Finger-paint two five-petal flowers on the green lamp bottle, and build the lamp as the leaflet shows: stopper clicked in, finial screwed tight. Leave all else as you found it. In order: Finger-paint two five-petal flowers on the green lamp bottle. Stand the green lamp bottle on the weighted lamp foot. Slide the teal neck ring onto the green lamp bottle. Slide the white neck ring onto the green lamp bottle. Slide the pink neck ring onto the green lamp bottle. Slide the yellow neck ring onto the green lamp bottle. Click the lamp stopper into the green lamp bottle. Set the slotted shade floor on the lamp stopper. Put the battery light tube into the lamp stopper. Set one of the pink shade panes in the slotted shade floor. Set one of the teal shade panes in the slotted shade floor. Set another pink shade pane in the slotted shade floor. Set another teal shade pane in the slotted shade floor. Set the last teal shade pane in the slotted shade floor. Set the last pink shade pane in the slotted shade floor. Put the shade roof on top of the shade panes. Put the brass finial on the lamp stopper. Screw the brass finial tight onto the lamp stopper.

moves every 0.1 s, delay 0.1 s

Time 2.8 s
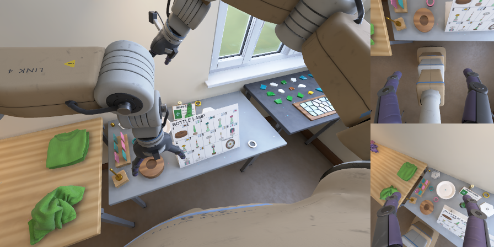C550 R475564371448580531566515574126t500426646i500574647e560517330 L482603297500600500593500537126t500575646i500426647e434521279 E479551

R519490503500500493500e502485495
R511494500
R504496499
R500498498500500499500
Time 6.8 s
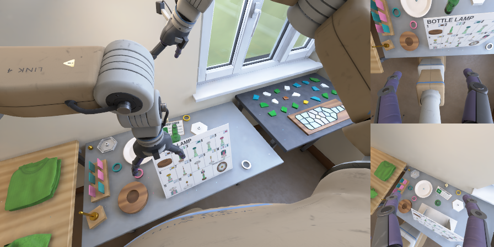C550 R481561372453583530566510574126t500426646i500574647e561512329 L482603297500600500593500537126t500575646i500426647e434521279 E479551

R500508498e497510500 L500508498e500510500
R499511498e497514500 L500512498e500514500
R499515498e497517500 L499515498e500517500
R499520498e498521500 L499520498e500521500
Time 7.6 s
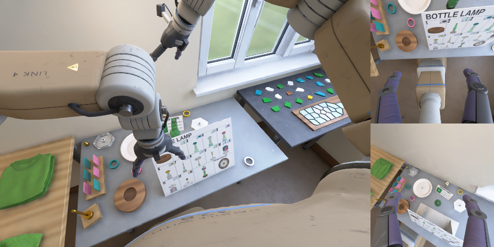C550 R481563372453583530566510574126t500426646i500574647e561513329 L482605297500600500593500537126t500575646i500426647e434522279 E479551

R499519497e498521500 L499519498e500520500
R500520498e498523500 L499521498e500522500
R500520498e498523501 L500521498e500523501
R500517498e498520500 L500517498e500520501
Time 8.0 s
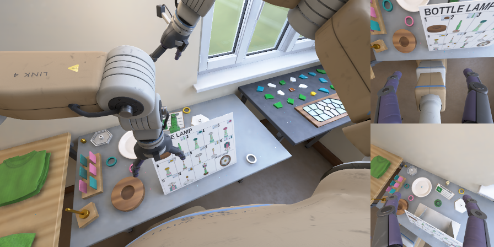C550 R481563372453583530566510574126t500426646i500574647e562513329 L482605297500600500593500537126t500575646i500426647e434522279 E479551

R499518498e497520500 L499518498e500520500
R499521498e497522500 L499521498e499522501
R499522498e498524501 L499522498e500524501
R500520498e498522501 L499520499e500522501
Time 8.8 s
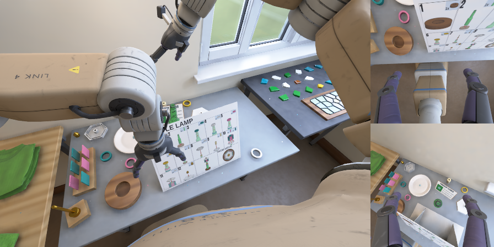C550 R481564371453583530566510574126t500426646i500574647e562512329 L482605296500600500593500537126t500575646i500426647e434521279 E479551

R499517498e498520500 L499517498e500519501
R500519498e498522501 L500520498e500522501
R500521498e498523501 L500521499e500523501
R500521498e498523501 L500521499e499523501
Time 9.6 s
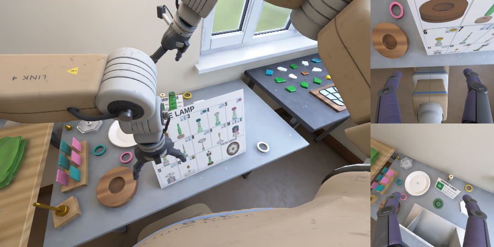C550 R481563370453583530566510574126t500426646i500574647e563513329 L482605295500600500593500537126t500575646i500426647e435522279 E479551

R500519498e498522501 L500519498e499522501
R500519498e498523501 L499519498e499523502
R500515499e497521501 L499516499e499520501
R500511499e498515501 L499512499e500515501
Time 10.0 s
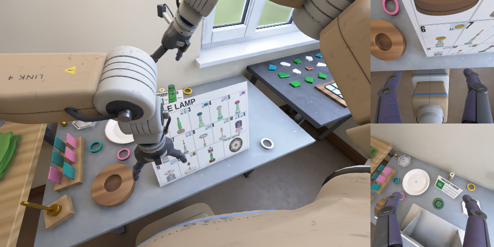C550 R482562369453583530566510574126t500426646i500574647e563511328 L483603294500600500593500537126t500575646i500426647e435521278 E479551

R500507498e498510501 L500507498e500510501
L500503498
hold
R499499498
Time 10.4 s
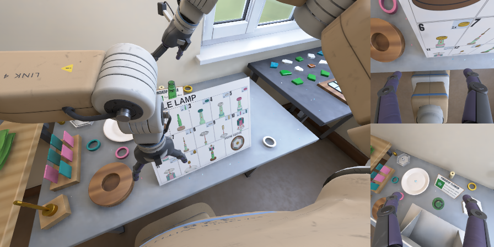C550 R482561368453583530566510574126t500426646i500574647e563512328 L483602293500600500593500537126t500575646i500426647e435521278 E479551

hold
hold
R504509498500498497500t500502500i500498500 Lt500498500i500503500
R509520498501497493500t500512500i500488500e499498499 Lt500488500i500512500
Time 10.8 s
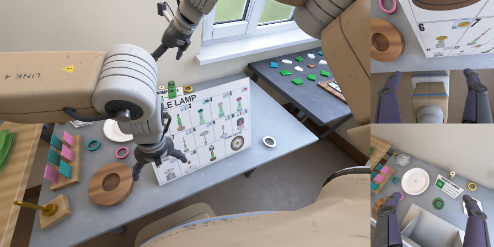C550 R482561368453583530566510574126t500426646i500574647e563512328 L483603293500600500593500537126t500575646i500426647e435522278 E479551

R512530498501496491500e499497499 Lt500488500i500512500
R512533497501495490500t500511500i500489500e497501500 Lt500489500i500511500
R508531497t500507499i500490499e497509503 Lt500493500i500511500
R503521498t500506500i500489500 Lt500494500i500511500
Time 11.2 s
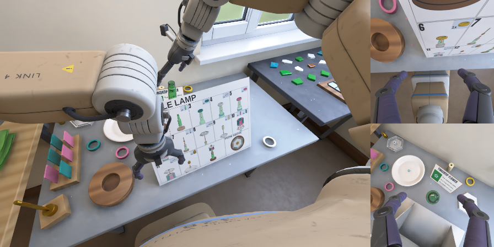C550 R487575368463588529562501579105t500439646i500561647e563511328 L483603293500600500593500537105t500561646i500439647e435521278 E479551

R501511499t500505500i500489500 Lt500495500i500511500
Rt500506500i500488500 Lt500494500i500511500
Rt500507500i500489500 Lt500493500i500511500
R499498498t500508500i500489500 Lt500492500i500511500
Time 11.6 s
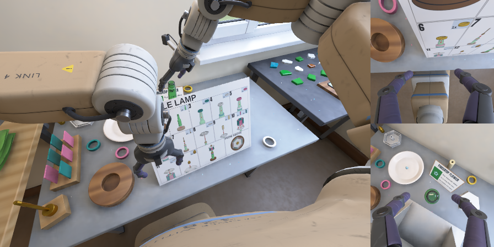C550 R488580368463588529562501579081t500447646i500545647e564514329 L483603293500600500593500537082t500553646i500454647e435522278 E479551

Rt500508500i500489500 Lt500492500i500510500
Rt500508500i500495500 Lt500492500i500505500
Rt500508500i500495500 Lt500492500i500504500
R500498500t500508500i500497500 L499498498t500492500
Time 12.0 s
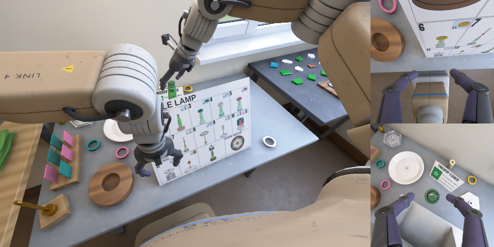C550 R488579368463588529562501579065t500456646i500537647e564514329 L483603293500600500593500537065t500544646i500462647e435522278 E479551

Rt500499500i500499500 Lt500500499i500506499
Rt500508499i500485497 Lt500489498i500521495
R499499498t500505500i500499500 Lt500495499i500507499
Rt500512498i500485497 Lt500497501i500495501
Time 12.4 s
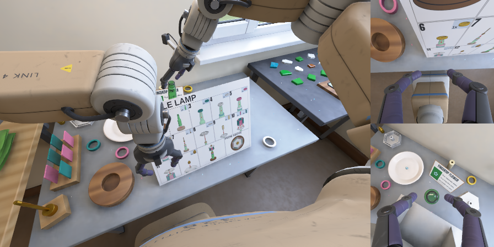C550 R488579368463588529562501579047t500464646i500528646e564514329 L483602293500600500593500537041t500534645i500476644e435521278 E479551

R500505498t500503500i500501500 Lt500503501
R500515498t500499500i500505500
R500520498i500509502 Lt500501500
R500520498i500507501
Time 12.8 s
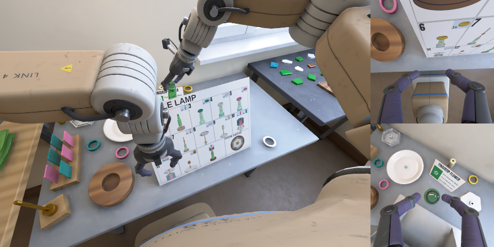C550 R488585368463588529562501579048t500466646i500531646e564518330 L483602293500600500593500537055t500537646i500465647e435521278 E479551

R500514499
hold
R499499498
hold
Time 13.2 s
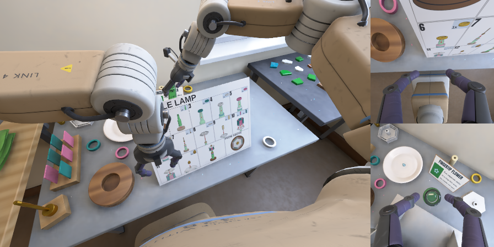C550 R488589368463588529562501579052t500466646i500534646e564520330 L483602293500600500593500537056t500537646i500465647e435521278 E479551

Rt500505500i500495500
hold
hold
Rt500504500i500495500
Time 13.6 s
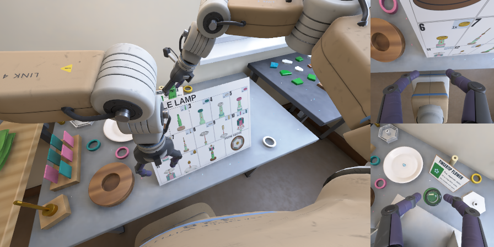C550 R488589368463588529562501579044t500469646i500530647e564520330 L483602293500600500593500537056t500537646i500465647e435521278 E479551

Rt500504500i500495500
Rt500504500i500495500
Rt500504500i500495500
Rt500504500i500495500
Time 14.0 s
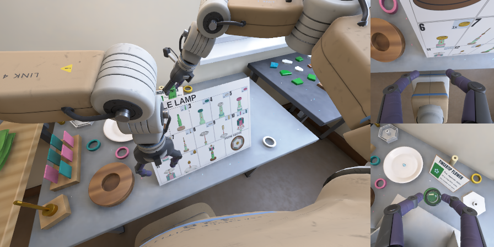C550 R488589368463588529562501579034t500474646i500525646e564520330 L483602293500600500593500537056t500537646i500465647e435521278 E479551

Rt500504500i500495500
Rt500504500i500495500
Rt500505499i500492498
Rt500518493i500473488
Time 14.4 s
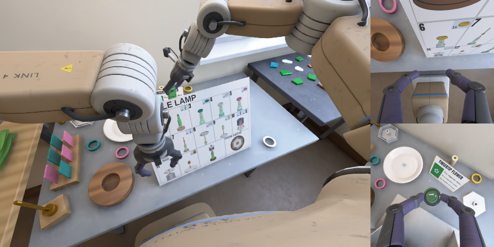C550 R488589368463588529562501579028t500477646i500522647e564520330 L483602293500600500593500537056t500537646i500465647e435521278 E479551

Rt500529485i500457475
Rt500533482i500454470
Ri500454471
hold
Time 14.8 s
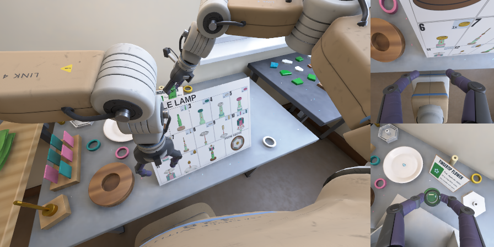C550 R488589368463588529562501579024t500480645i500521646e564520330 L483602293500600500593500537056t500537646i500465647e435521278 E479551

hold
R500487498 L489492500500497495500e478492497
R500476498 L477483503499494489500e454482491
R498470498 L463474506497490483500e430478481
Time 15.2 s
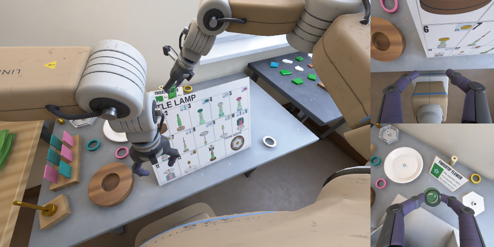C550 R487584368462588529562501579024t500480645i500521646e564517329 L479599294507600499591494541056t500537646i500465647e425517276 E479551

R497471497500500499500 L454467507495486479500e418486471
R494477495 L448462507494483481500e425492465
R491485493 L447461506493482487500
R487488490500499500500 L448461503494482498500e470477469
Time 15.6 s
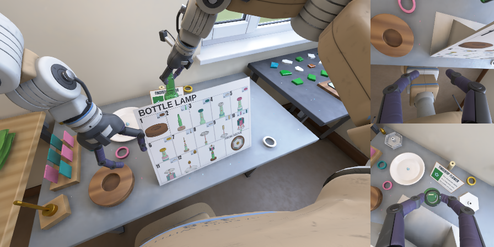C550 R486576367463588529562500579024t500480645i500521646e562512328 L459584297532595497575476562056t500537646i500465647e396512263 E479551

R483487487500497500500 L449461498495483508500e492458471
R476485482500494500500 L450461489497485516500e505448470
R471483476500490500500 L452464479499487519500e510448466
R467481470500487500500 L461473468499490517500e508457464
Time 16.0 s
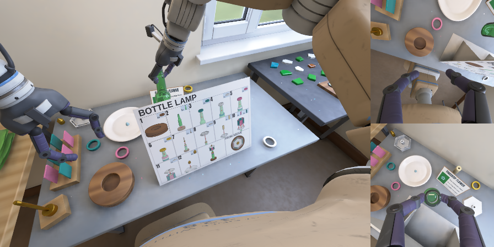C550 R475570360461588525555500584024t500480645i500521646e554508326 L437569293516599499562491578056t500537646i500465647e394493248 E479551

R464480465500484500500 L471482460500492514500e503469465
R465480462500483501500 L481490465500495510500
R467481457500483501500 L489494475499497507500
R469484453500482500500 L495497487
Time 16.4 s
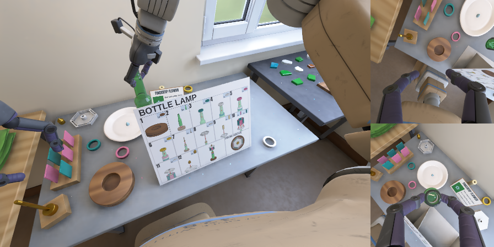C550 R460562343456588515533500594024t500480645i500521646e544504321 L428564279501600500556499583056t500537646i500465647e393484236 E479551

R474489450500481500500
R480496448500481501500 L501499498
R485502445500481501500
R493500446499482500500
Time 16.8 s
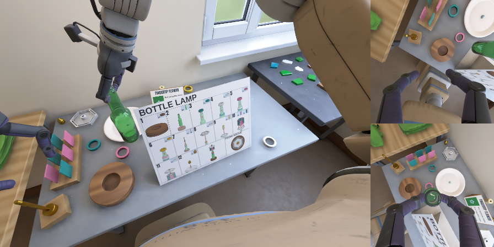C550 R450561321453588503505499600024t500480645i500521646e538502317 L427564278500600499555500583056t500537646i500465647e393484235 E479551

R499494448499482500500
R506493449499483500500
R512497453500484500500
R518504459500485500500
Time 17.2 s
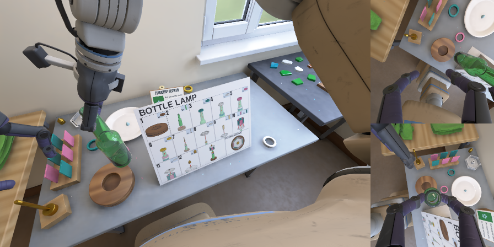C550 R451560301454588493483500599024t500480645i500521646e537500316 L427564278500600499555500583056t500537646i500465647e393484236 E479551

R521512465499487500500
R522523472499489500500
R521531477499492500500
R519533483499495500500
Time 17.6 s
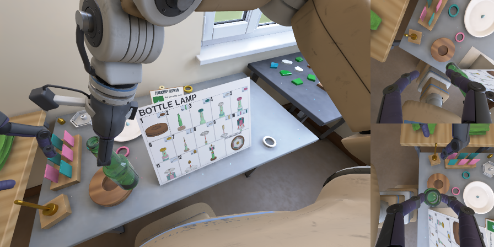C550 R459567287456588485466499594024t500480645i500521646e539503319 L427564278500600499555500583056t500537646i500465647e393484236 E479551

R516531487
R512526492
R508523494
R505520497
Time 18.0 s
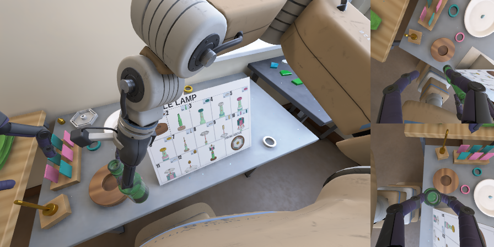C550 R465580282456588483463500593024t500480645i500521646e540512323 L427564278500600499555500583056t500537646i500465647e393484236 E479551

R503517498
R502508499
R502502499
hold
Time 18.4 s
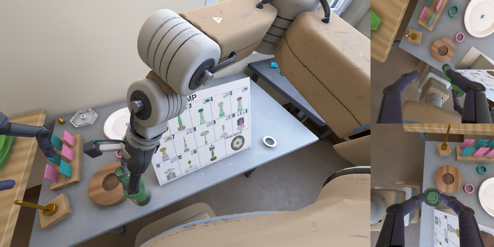C550 R465587282456588482463500593024t500480645i500521646e540517324 L427564278500600499555500583056t500537646i500465647e393484236 E479551

hold
hold
hold
hold
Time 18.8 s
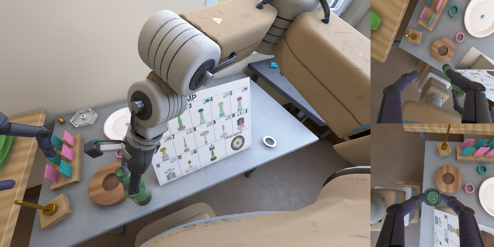C550 R466587282456588482463500593024t500480645i500521646e540517325 L427564278500600499555500583056t500537646i500465647e393484236 E479551

R502498501 L503498500
R503498501
hold
hold
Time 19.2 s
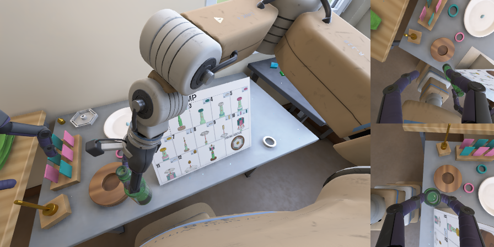C550 R466587282456588482463500593024t500480645i500521646e540517325 L428564278500600499555501583056t500537646i500465647e394484236 E479551

hold
R501502499
R501506499
R501507499
